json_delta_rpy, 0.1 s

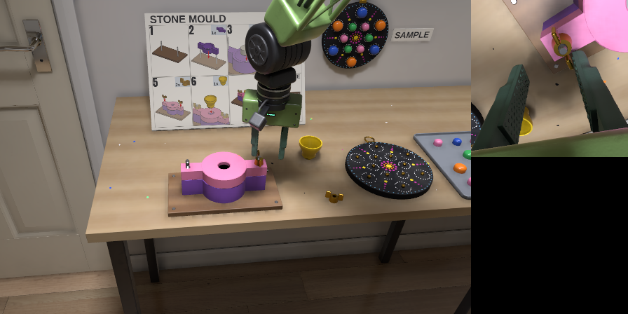R 723 -8 91, 0 0 -100, 71 70 0, 46. Base. Camera 216 464 605, 63 -48 -60, -59 -81 3

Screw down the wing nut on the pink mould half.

{"arm": {"position": {"x": 0.3, "y": -0.7, "z": -0.1}}}
